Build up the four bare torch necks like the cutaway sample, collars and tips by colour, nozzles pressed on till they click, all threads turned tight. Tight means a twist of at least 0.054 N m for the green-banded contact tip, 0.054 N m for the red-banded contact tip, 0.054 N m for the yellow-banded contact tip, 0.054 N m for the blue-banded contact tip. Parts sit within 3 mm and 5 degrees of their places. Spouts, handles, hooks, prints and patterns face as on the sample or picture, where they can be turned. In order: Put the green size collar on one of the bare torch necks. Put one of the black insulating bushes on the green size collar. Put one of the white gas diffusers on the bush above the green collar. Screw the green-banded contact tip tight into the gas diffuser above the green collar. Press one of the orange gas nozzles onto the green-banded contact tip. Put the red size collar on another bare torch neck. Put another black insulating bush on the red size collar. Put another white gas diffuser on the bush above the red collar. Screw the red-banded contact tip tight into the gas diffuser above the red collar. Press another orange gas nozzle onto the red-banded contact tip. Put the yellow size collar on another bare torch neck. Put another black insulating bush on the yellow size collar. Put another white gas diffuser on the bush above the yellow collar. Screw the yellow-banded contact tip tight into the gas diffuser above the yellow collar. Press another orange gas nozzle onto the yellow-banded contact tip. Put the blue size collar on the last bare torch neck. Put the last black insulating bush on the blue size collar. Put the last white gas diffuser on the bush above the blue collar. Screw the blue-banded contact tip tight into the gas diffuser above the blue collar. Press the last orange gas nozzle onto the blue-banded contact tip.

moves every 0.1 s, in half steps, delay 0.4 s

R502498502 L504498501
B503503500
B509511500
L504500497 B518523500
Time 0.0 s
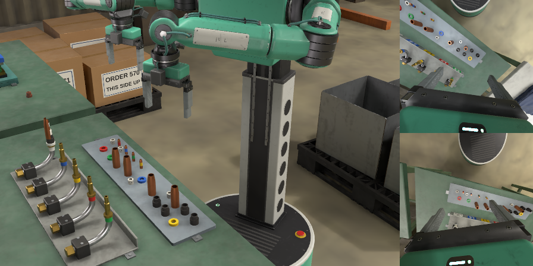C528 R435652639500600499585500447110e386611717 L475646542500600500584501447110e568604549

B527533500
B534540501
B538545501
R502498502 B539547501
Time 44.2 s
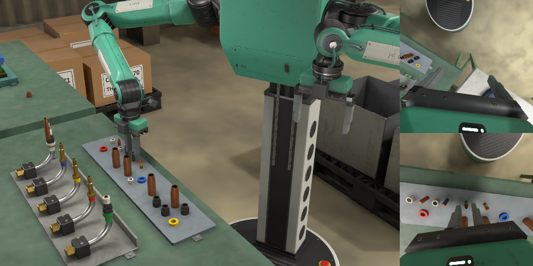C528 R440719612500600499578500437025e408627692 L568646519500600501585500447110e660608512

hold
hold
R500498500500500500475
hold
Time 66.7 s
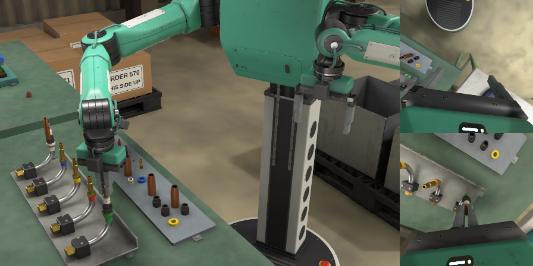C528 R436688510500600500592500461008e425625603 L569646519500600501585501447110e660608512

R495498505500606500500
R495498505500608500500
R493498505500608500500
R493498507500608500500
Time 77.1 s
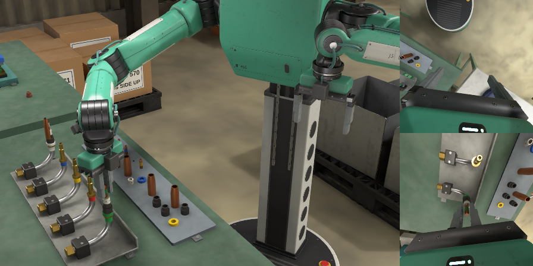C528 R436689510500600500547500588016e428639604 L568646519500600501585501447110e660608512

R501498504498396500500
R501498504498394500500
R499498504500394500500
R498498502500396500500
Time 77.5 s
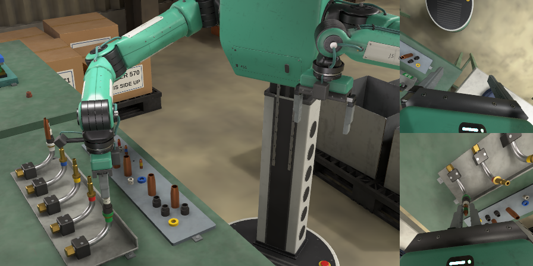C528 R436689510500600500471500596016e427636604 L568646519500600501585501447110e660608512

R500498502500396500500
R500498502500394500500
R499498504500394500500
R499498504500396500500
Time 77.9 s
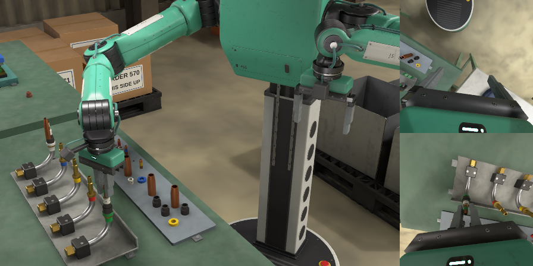C528 R436689510500600500412500547016e426633604 L568646519500600501585501447110e660608512

R500498502500396500500
R500498502500396500500
R500496502500396500500
R501498504500394500500
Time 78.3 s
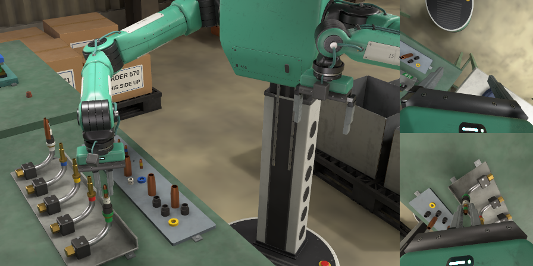C528 R436689510500600500404500471016e426631604 L568646519500600501585501447110e660608512

R501498504500394500500
R499498504500394500500
R498498502500396500500
R500498502500396500500
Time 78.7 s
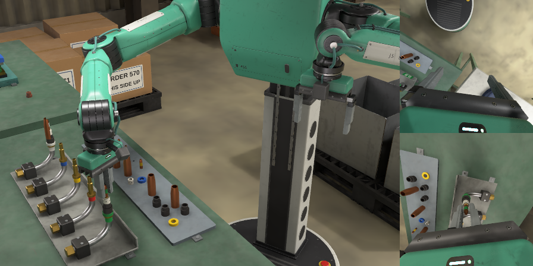C528 R436689510499600500452499412016e425629603 L568646519500600501585501447110e660608512

R500498502500396500500
R501498504500394500500
R499498504500398500500
R501498504500412500500
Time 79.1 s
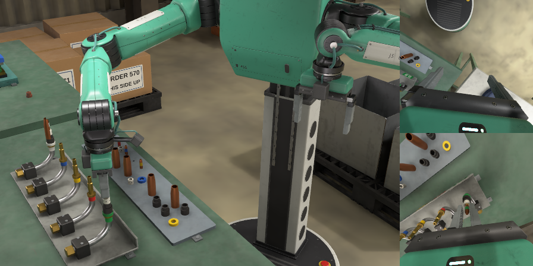C528 R436689510499600500528500404016e425627603 L568646519500600501585501447110e660608512

R500498502500432500500
R500498502500462500500
hold
hold
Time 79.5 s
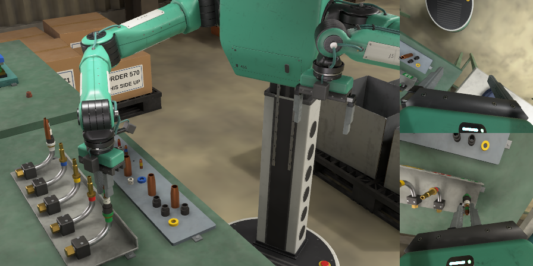C528 R436689510500600499587500451016e424625603 L568646519500600501585501447110e660608512

R501498504500530500483
R501498504500562500500
R498498502500584500500
R496498503500598500500
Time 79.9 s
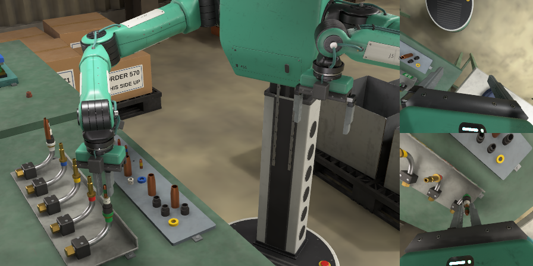C528 R436689510500600499598500482016e424625603 L568646519500600501585501447110e660608512

R496498503500604500500e506514499
R496498503500604500500
R497498505500604500500
R497498505498604500500
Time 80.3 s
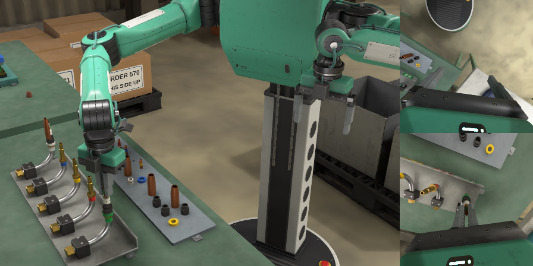C528 R436689510500600500584500446008e425625603 L568646519500600501585501447110e660608512

R497498505500604500500
R497498505500604500500
R497498505500604500500
R497498505500604500500
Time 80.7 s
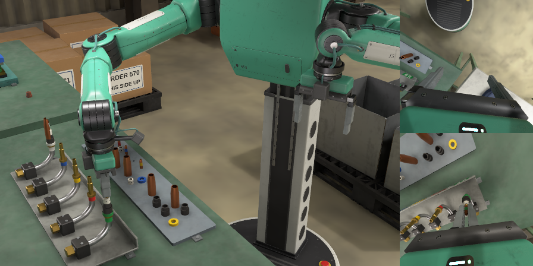C528 R436689510500600500523500403008e425628603 L568646519500600501585501447110e660608512

R497498505500604500500
R497498507500604500500
R497498507500604500500
R497498507500604500500
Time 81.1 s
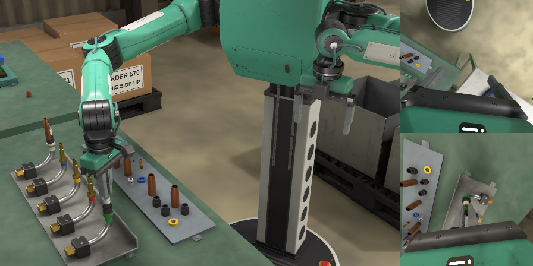C528 R436689510500600500448500414008e425629603 L568646519500600501585501447110e660608512

R497498507500604500500
R497498507500604500500e508518497
R497496507500604500500
R499496506500604500500
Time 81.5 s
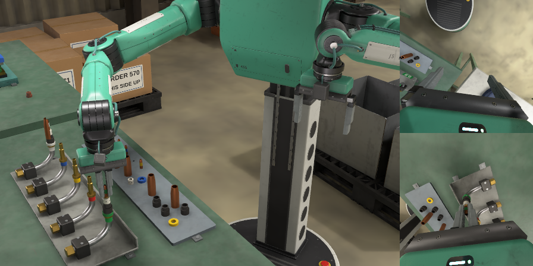C528 R436689510500600500403500474008e426631603 L568646519500600501585501447110e660608512

R499496506500604500500
R499496506500602500500
R499496504500588500500
R497496505500568500500
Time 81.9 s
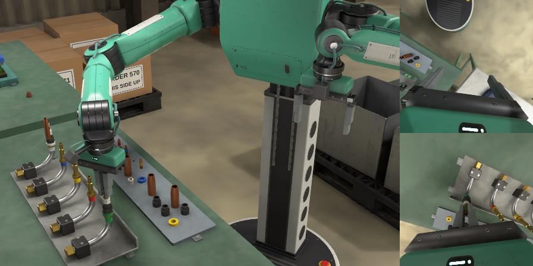C528 R436689510500600500413500549008e426634604 L568647519500600501585501447110e660608512

R497496505500540500500
hold
hold
hold
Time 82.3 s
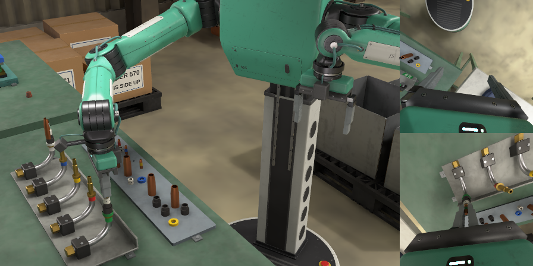C528 R436689510500600500467500594009e427636604 L568646519500600501585501447110e660608512

R497496505500532500500
R497496505500562500500
R499496504500570500500
R499496504500562500500
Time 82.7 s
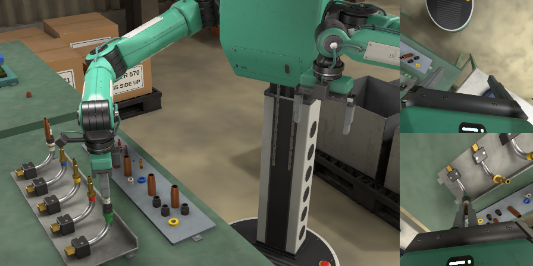C528 R436689510500600500484500599008e427636604 L568646519500600501585501447110e660608512

R501496504500538500500
R501496504500514500500
hold
hold
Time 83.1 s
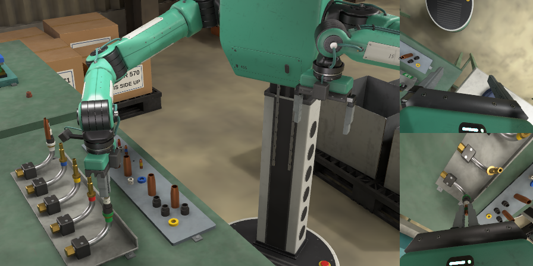C528 R436689510500600500519500598008e428637604 L568646519500600501585501447110e660608512

R501498504498500500525
hold
hold
hold
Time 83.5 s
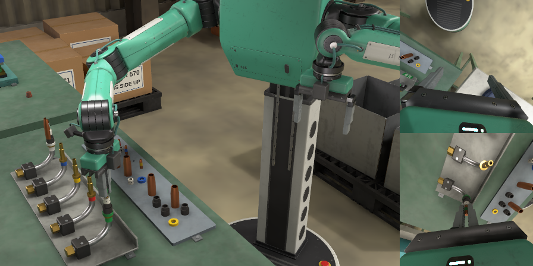C528 R436689510500600500535500594008e428638604 L568646519500600501585501447110e660608512

hold
hold
R500496502500486500500
R500496502500460500500
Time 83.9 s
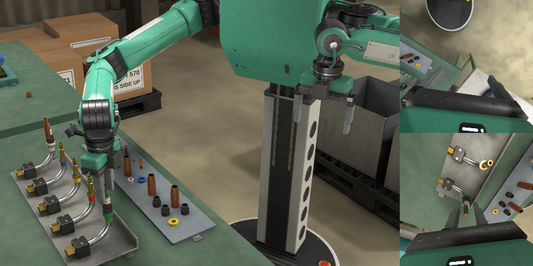C528 R436689510499600499535501594033e428638604 L568646519500600501585501447110e660608512

R500498502500442500500
R499500504500440500500
R499498504500456500500
R499498504500480500500
hold
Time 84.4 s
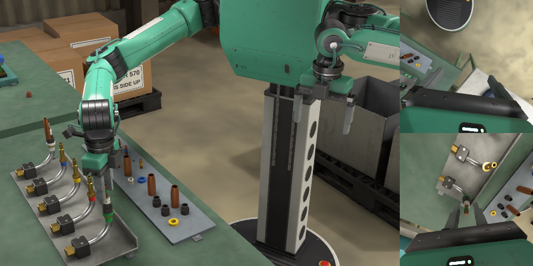C528 R436688510500600499522501598033e428637604 L568646519500600501585501447110e660608512

R501498504500500500500
hold
R500492502
R500484502
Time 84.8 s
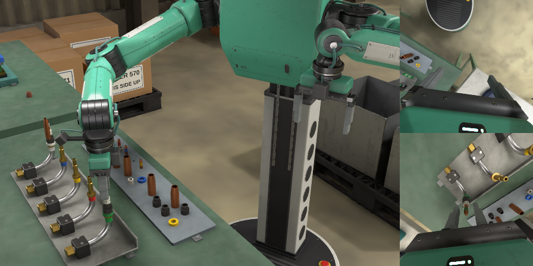C528 R436689510500600499490501600033e427636604 L568646519500600501585501447110e660608512

R505466505
R510446512
R523446524500492500500
R540464542500480500500
R550488552500458500500
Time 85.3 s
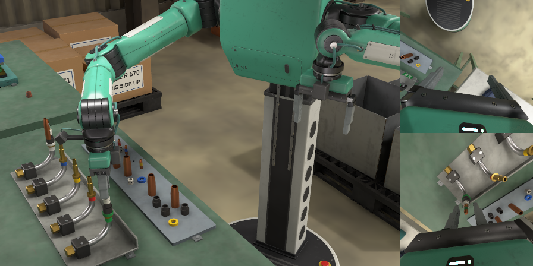C528 R436687510500600499490501600033e427636604 L568646519500600501585501447110e660608512

R552510556500434500500
R554526553502418500500
R552532552502412500500
R551534550500412500500
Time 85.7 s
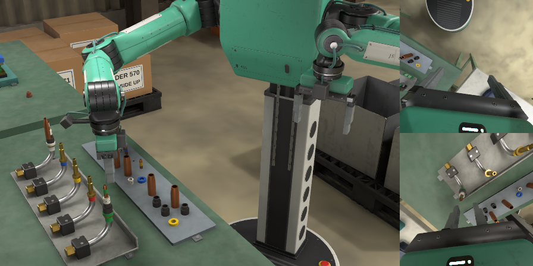C528 R441678515499600499483501599033e424633607 L568646519500600501585501447110e660608512

R549536550500412498500
R551536550502412498500
R551536550500414500500
R551538550500414500500
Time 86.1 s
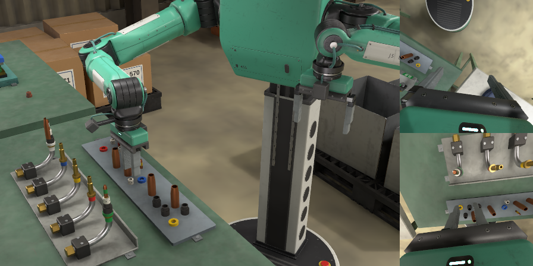C528 R453682526499600499433500574033e420635613 L568646519500600501585501447110e660608512

R549540548500412500500
R544540545500420500500
R542542543500434500500
R535540535500456500500
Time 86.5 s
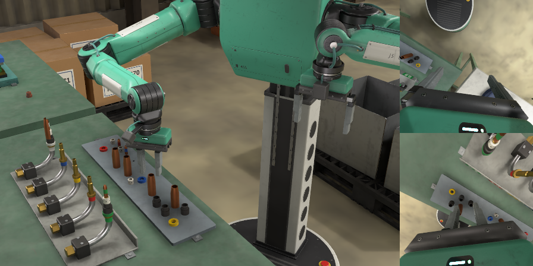C528 R464690536500600499402500518033e418638618 L568646519500600501585501447110e660608512

R523536524502480498500
R510526512
R503518506500500500500
R500508502
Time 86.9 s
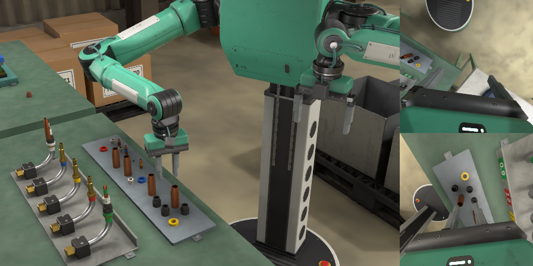C528 R474699545499600499408499460033e418641620 L568646519500600501585501447110e660608512

R500502502
hold
hold
hold
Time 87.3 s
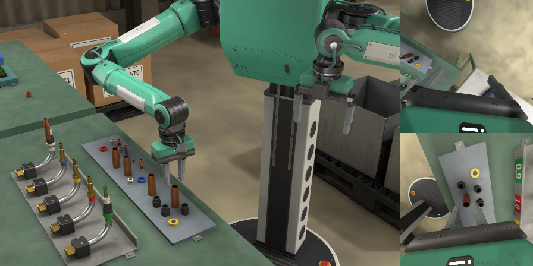C528 R477706548500600499412500452033e419644621 L568646519500600501585501447110e660608512

hold
R500508502
R500520502
R498540502
R498552502
R501550504
R500538502
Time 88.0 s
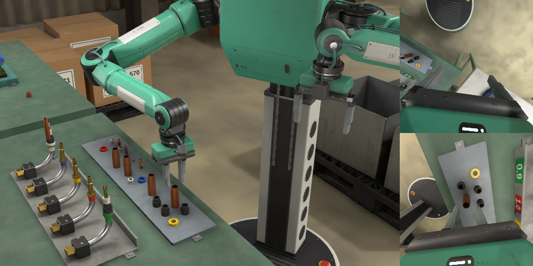C528 R477707548500600499412500452033e419645621 L568646519500600501585501447110e660608512

R500526502
R500516502
R500508502
hold
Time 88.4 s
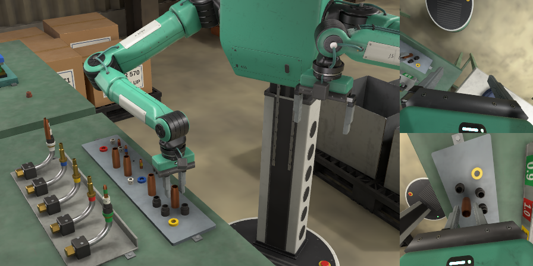C528 R477717548500600499412500452033e421649622 L568646519500600501585501447110e660608512

hold
hold
R501498504500502500466
hold
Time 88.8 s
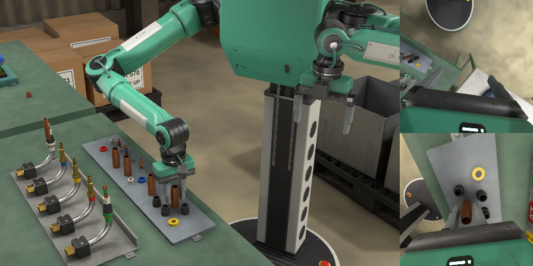C528 R477721548500600499412500452033e422651622 L568646519500600501585501447110e660608512

R498498502
hold
R498492502
R500482502
R498464498
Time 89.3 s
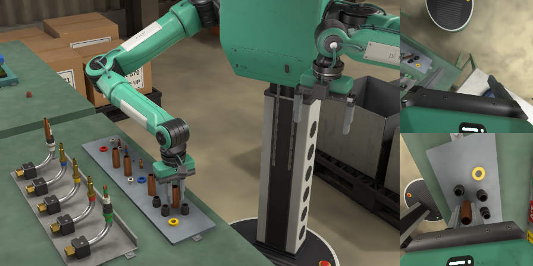C528 R477721548500600499412500453024e422651622 L568646519500600501585501447110e660608512

R491444495
R481428487500488500500
R471422475500470500500
R462424466500450500500
